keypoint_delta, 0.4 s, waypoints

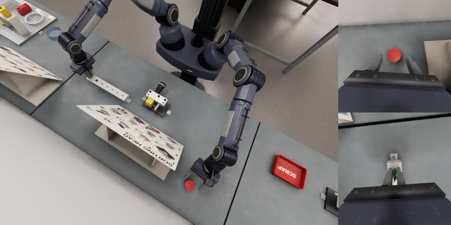R -378 749 526, 0 100 0, 50 0 86, 11. L 176 755 -22, -37 82 -43, -76 0 65, 66. Base. Camera 1648, 8 92 39, 100 -9 0

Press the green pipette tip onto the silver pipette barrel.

R542418513494496485480500470 L500500500 B500500500
